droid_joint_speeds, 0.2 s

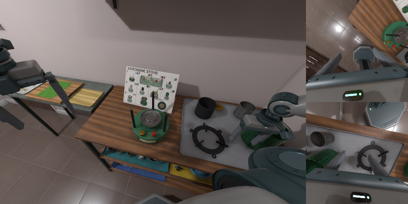R joints 53 118 -83 136 -98 60 55, 218 -558 147, 0 0 -100, 55 83 0, 92. L joints 107 45 -81 119 -69 102 -91, 483 205 396, 0 0 -100, 20 -98 0, 128. Torso joints 779. Base. Camera 129 -32 688, 67 -27 -70, -37 -93 0

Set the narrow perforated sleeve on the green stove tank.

[0.04, 0.42, -0.33, -0.35, 0.33, -0.29, -0.97, 0.28, -0.01, 0.00, 0.00, 0.00, -0.01, -0.01, 0.00, 0.00, 0.004, 0.000, 0.000, 0.00]
